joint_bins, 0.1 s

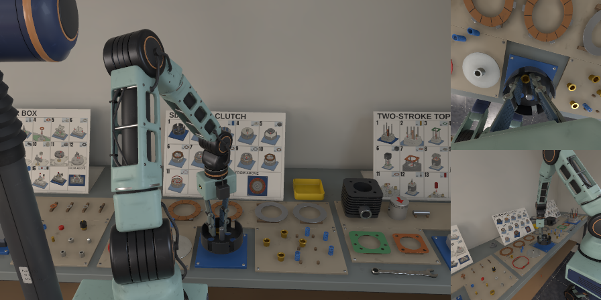R joints -14 30 -33 122 29 35 -69, 422 -96 62, 0 1 -100, 50 -87 0, 21. Torso joints 364. Base. Camera -544 -196 824, 88 7 -47, 7 -100 -2

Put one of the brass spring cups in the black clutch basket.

128 128 128 128 128 128 128 35 128 128 128 128
